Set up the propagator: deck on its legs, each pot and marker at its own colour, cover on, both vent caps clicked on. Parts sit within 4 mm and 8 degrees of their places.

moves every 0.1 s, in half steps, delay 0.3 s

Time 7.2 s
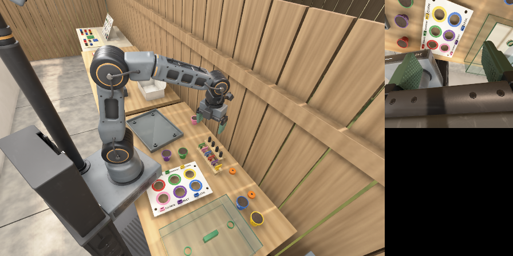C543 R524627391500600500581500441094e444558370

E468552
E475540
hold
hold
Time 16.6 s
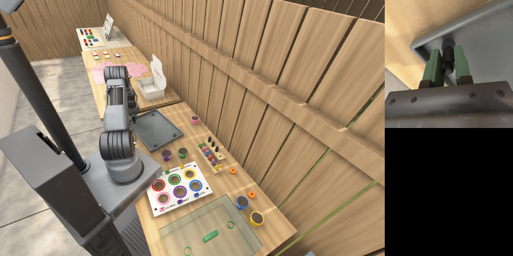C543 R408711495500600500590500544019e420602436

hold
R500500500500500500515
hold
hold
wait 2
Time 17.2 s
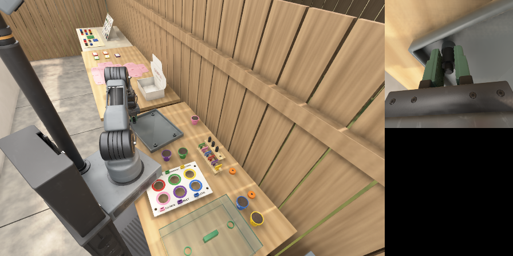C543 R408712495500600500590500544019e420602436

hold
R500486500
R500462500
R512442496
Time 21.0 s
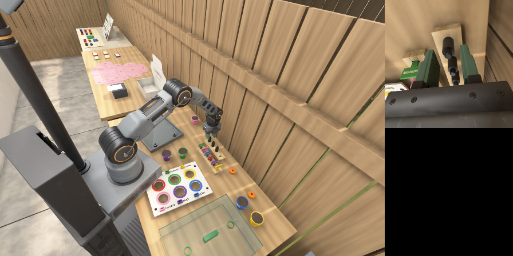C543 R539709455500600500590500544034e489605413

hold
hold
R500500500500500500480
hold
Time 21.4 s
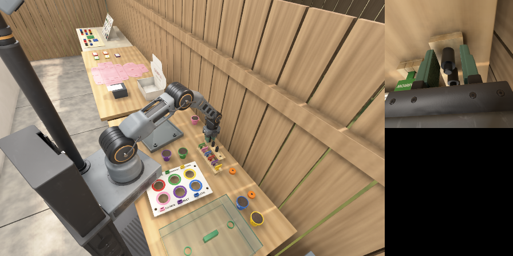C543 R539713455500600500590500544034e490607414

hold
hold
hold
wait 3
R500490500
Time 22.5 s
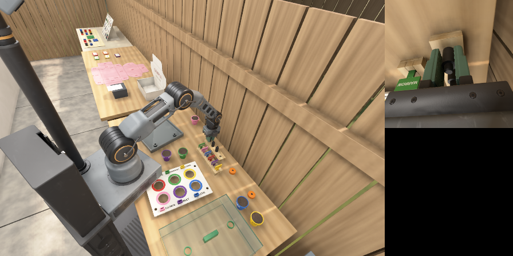C543 R539710455500600501590499544019e490605413

R419484554
R401492564
R396496568
R396496568
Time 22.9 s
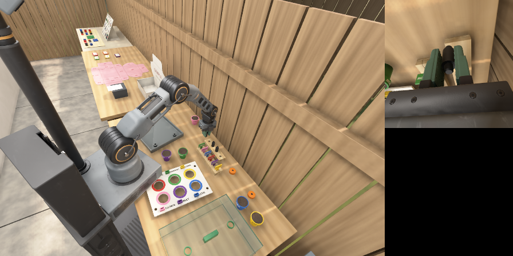C543 R527704462500600500590499544019e482599416

R396498568
R396498568
R396498568
R396498568
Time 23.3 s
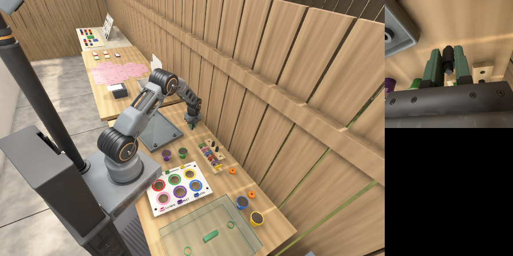C543 R504704477501600500590499544019e470596424

R396498568
R396498568
R396498568
R396498568
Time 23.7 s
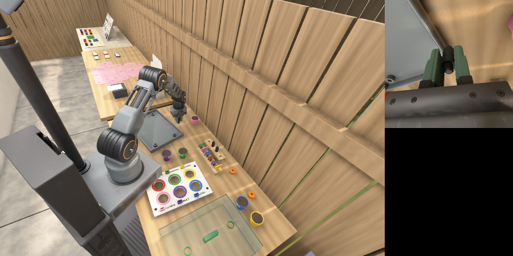C543 R480703491500600500590500543019e458598431

R398498569
R399500568
R400504566
R412510557
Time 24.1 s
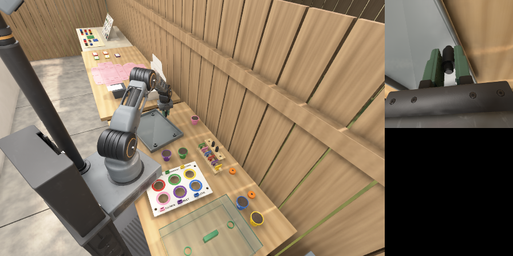C543 R457703506500600500590500544019e446604438

R439518540
R465516523
R488508509
R499502502
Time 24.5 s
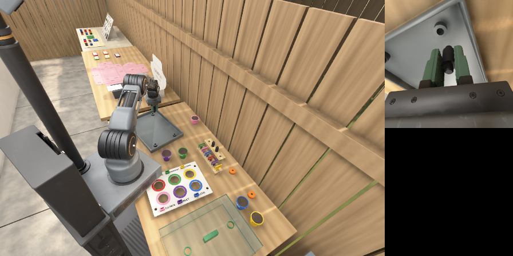C543 R438705518500600500590500544019e436615443

hold
hold
R500502500
R500506500
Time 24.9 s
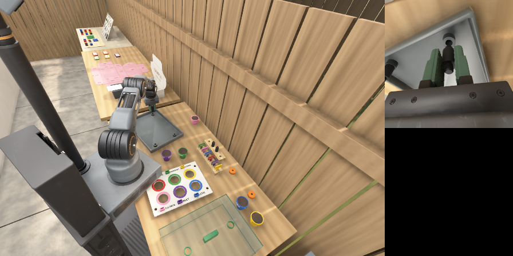C543 R436706519500600500590500544019e435618443

R500510500
R502510501
R502510501
R500512500
R500512500
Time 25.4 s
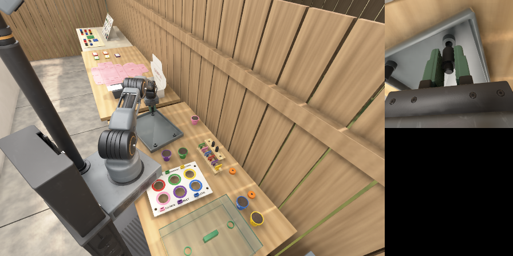C543 R436708519500600500590500544019e435619444

R500512500
R501510498
R501514498
R500510500
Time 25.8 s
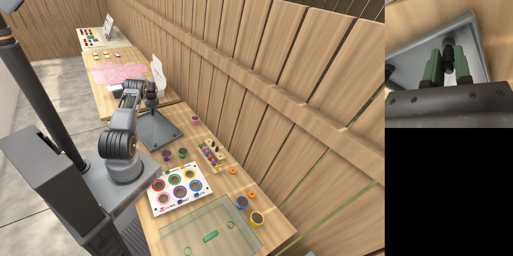C543 R436710519500600500590500544019e435621444

hold
hold
hold
R500500500500502500515
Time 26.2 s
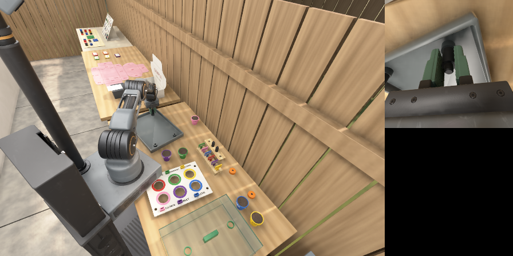C543 R436712519500600500590500544019e435622444

hold
hold
hold
hold
hold
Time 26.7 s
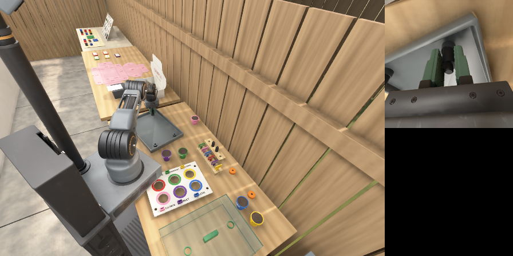C543 R436712519500600500590500543026e435622444

R500486500
R500460500
R512438491
R534432474
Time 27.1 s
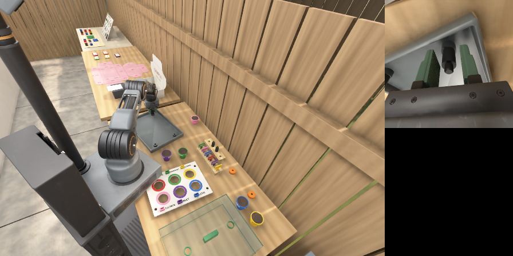C543 R436712519500600500590500543034e435621444

R562442455
R588460439
R603478426
R608490420
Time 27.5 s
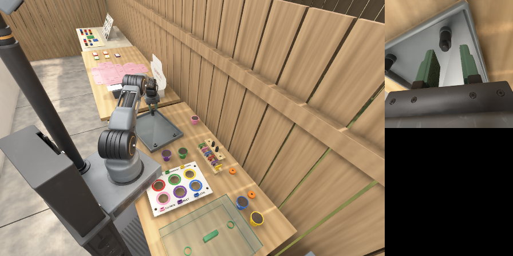C543 R441699515500600501590500543034e439607440

R608498420
R608504420
R607506422
R609506423
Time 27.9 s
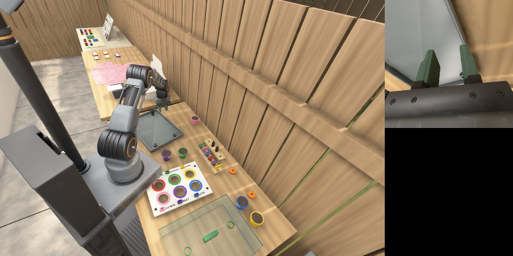C543 R464695500500600501590500543034e451594431

R609506423498498499500
R608506420
R608506420
R607506422
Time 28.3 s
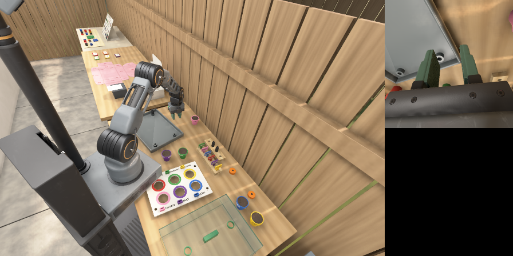C543 R488696483500600501590500543034e463590424

R607506422
R609508423
R607508422
R606512424
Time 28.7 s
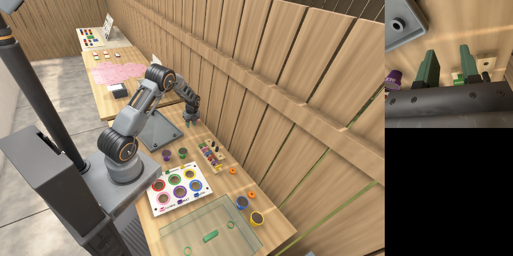C543 R513698466500600500590500544034e475591416

R591516433
R567522451
R540522473
R515512490
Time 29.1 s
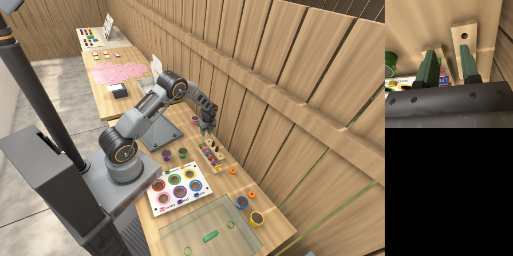C543 R536700450500600500590500544034e487596408

R503502499
hold
hold
hold
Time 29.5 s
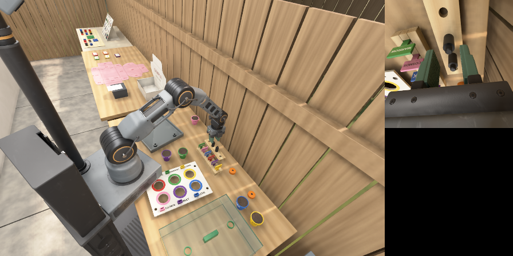C543 R544703444500600500590500544034e491599407

R500520500
R500540500
R500548500
R500540500
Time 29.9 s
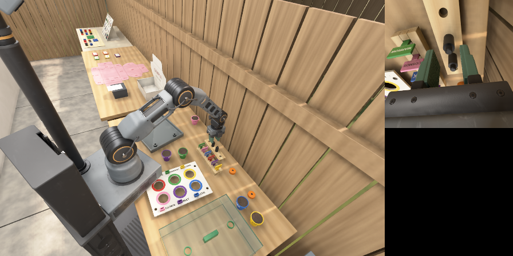C543 R544705444501600500590499544034e491600407

R500524500
hold
hold
hold
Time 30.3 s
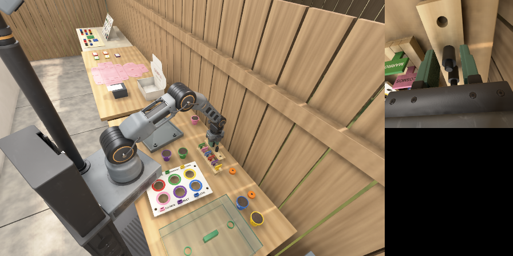C543 R544713444500600500590500544034e493605409

R500500500500500500480
hold
hold
hold
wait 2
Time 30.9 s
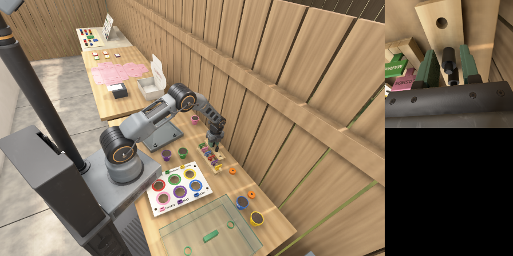C543 R544713444500600500590500544027e493605409

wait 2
R500484500
R500458500
R488430500500504500500
R469410500500510500500
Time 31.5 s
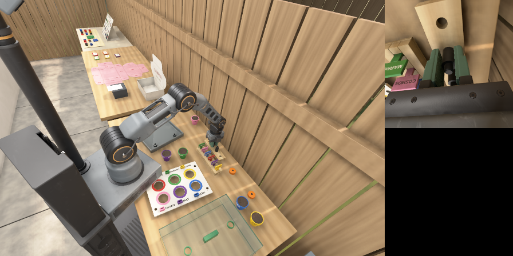C543 R544713444500600500590500544019e493605408

R439414501500520500500
R407436500499532502500
R386464499499538502500
R376490500499540502500
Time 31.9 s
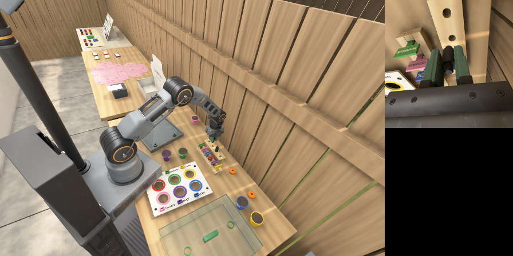C543 R539697444501600501592499539019e485590405

R372508500501542503500
R372518500502542501500
R373524498500542500500
R374526499499542502500
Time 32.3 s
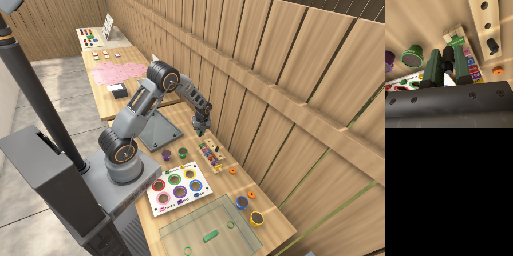C543 R514691444501600500599499511019e471578404

R374526499501542503500
R374526499502542501500
R374526499500542500500
R378530501499540502500
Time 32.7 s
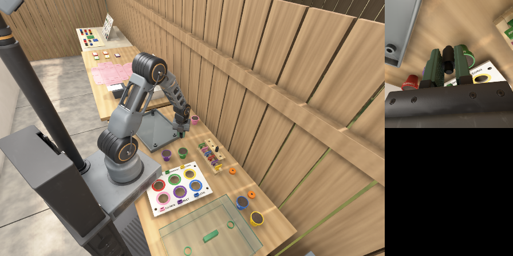C543 R486696443500600500598500479019e460574407

R400534500501534503500
R430534500502524501500
R461526500500514500500
R484514500
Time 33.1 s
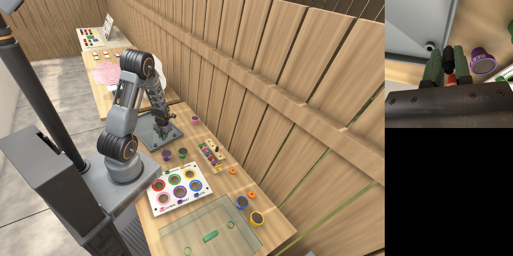C543 R460702443501600500587499451019e448574413

hold
R500500500
hold
R500502500
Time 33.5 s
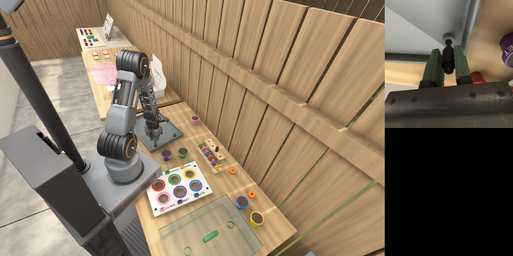C543 R452706442501600500582500443019e446576416

R502508501
R502512501
R501512503
R500510500
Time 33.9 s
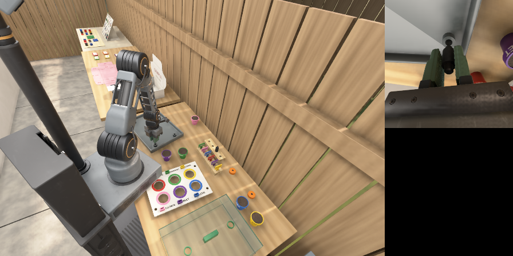C543 R452707442500600500582500443019e446577417

R500510500
R500510500
R500512500
R500512500
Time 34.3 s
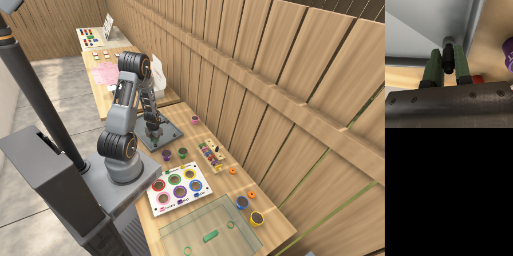C543 R453710443501600500582500443019e447579419

R500512500
R500508500
hold
hold
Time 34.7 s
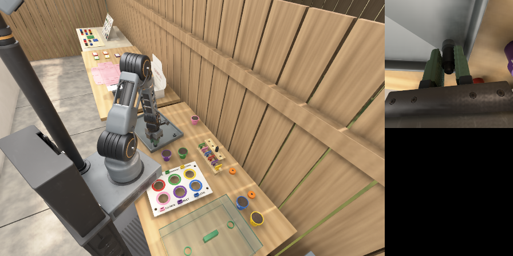C543 R453712443500600500582500443019e447581421

hold
R500500500500500500515
hold
hold
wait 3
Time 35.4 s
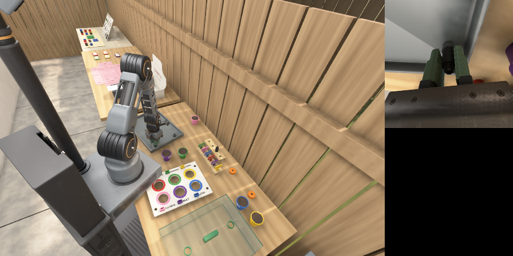C543 R453713443501600500582500443019e447581421

R500484500
R500458500
R515440498500502500500
R539436493499506502500
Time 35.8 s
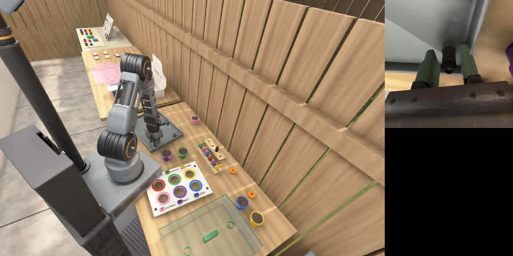C543 R453712443501600500582500443034e447580420

R572446492499512502500
R604462490500516500500
R621480489500518500500
R629494487500520500500
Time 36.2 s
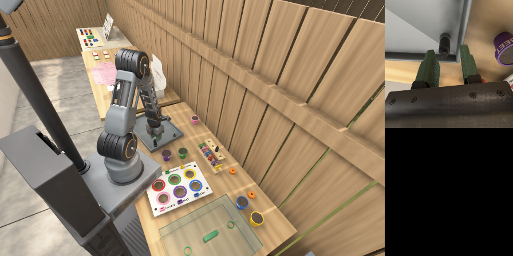C543 R458700442500600500581500441034e449571409

R629502487499520497500
R629506487499520497500
R629510487498520499500
R632510486500520500500
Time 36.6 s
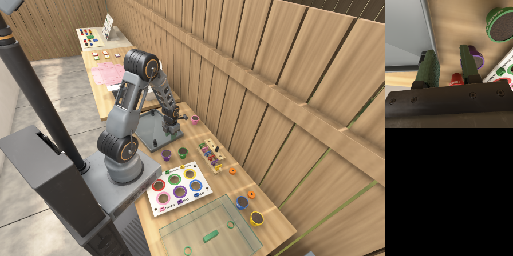C543 R485696440499600500571501430034e462573404

R632510486501520498500
R629510487499520497500
R627514487498520499500
R627516487498520499500
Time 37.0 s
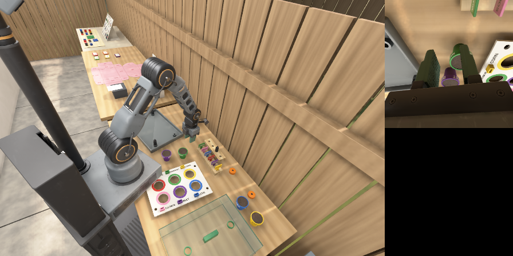C543 R513697437499600501560501420034e477581403

R608522488501516498500
R575526491501512498500
R543524498
hold
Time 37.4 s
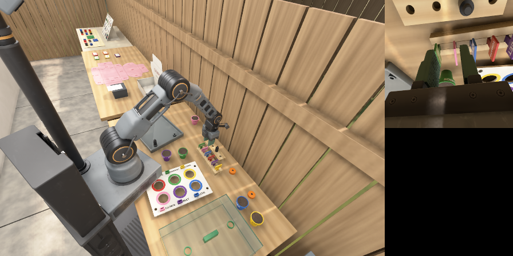C543 R541699435499600500547500412034e490593401

R503504499
hold
hold
R501520503
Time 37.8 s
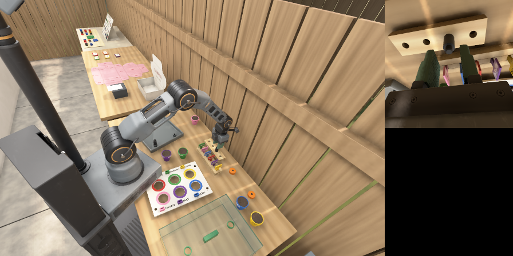C543 R549703434500600500544500410034e493598401

R499540502
R500548500
R501540498
R500524500
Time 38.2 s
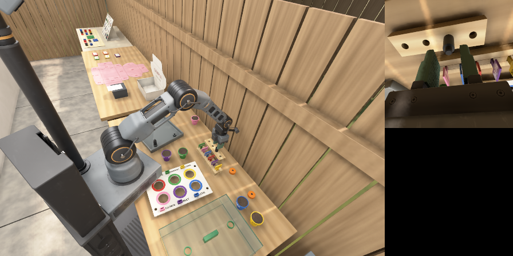C543 R549706434500600500544500410034e495601402

R500508500
R500500500
hold
R500500500500502500480
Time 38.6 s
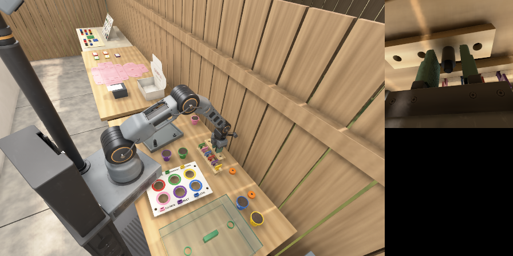C543 R549713434500600500544500410034e496605403

hold
hold
hold
hold
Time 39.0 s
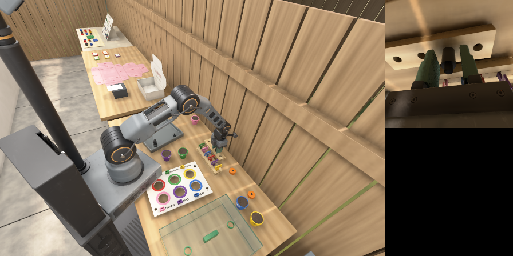C543 R549713434500600500543500410034e496604403

hold
hold
hold
R500496500
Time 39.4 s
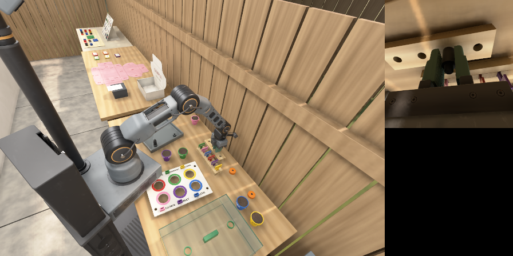C543 R549713434500600500543500410019e496604403

R500480500
R498462503
R487460522
R473468545
R455476571
R443480592
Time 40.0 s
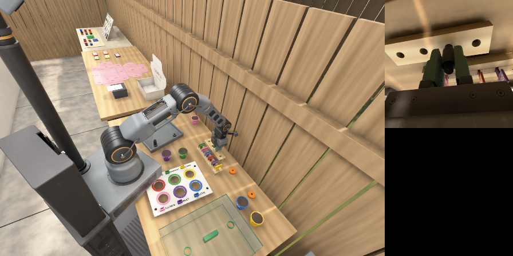C543 R548708435500600501543500410019e494600403

R437486602
R435488604
R435488604
R435490604
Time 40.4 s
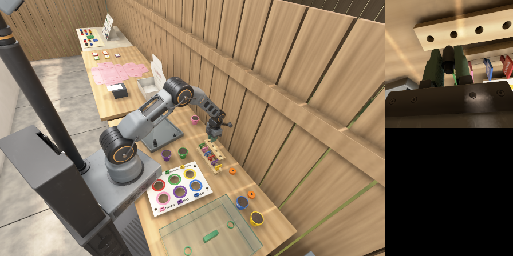C543 R537703452500600500543500410019e486598412

R435490604
R435490604
R438490600
R442490593
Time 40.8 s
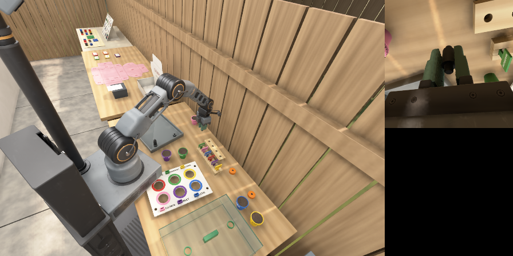C543 R523700474500600500543500410019e478602422

R453492574
R466494552
R485496526
hold
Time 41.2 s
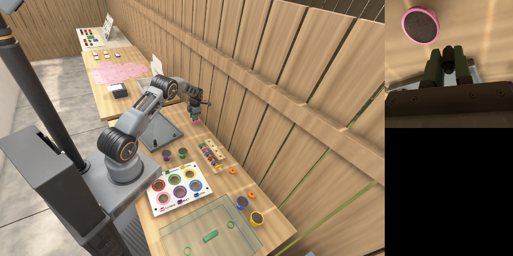C543 R509698495500600500543500410019e471609431

hold
hold
R500500500
B496500500
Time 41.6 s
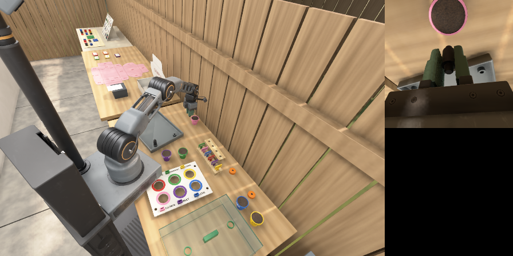C543 R505697500500600500543500410019e469611432

B486500500
B471500500
B457500500
B448500500
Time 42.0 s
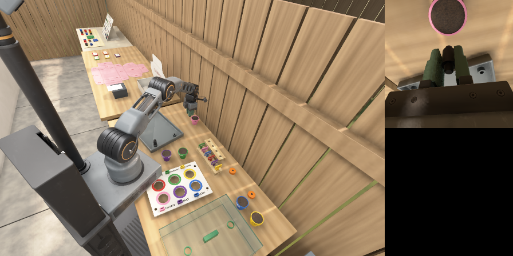C543 R505698499500600500543500410019e468611430

B444500500
B445500500
B451500500
B461500500
